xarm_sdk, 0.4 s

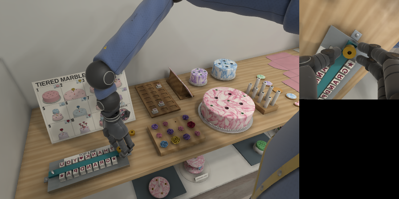R 638 -35 909, 0 0 -100, -100 9 0, 33, tips 0 -29 177, 15 27 178, -15 27 178. Camera 244 271 1563, 46 -62 -64, -82 -57 -3
arm.set_servo_cartesian([638.5, -35.2, 909.2, 179.8, 0.1, -95.0])
arm.set_gripper_position(184)
arm.move_thumb(0.0, -28.7, 176.5)
arm.move_index(15.2, 26.7, 178.0)
arm.move_middle(-15.2, 26.7, 177.6)

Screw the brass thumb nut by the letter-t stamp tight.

arm.set_servo_cartesian([637.9, -34.9, 908.4, 180.2, 0.2, -48.2])
arm.move_thumb(0.0, -29.1, 176.8)
arm.move_index(15.2, 26.0, 178.4)
arm.move_middle(-15.2, 26.8, 177.5)
